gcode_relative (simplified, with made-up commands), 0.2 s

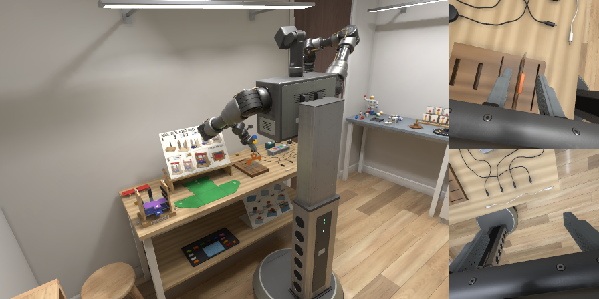R 427 -468 533, 0 0 -100, 0 -100 0, 110. L 484 -33 177, 1 -55 -84, -100 -3 1, 36. Base. Camera -885 875 840, 83 -41 -37, -47 -88 -8

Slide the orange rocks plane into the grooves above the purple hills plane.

T2 G91 G1 X-0.8 Y0.7 Z-23.1 A0.2 B-0.6 C0.5 S36.3
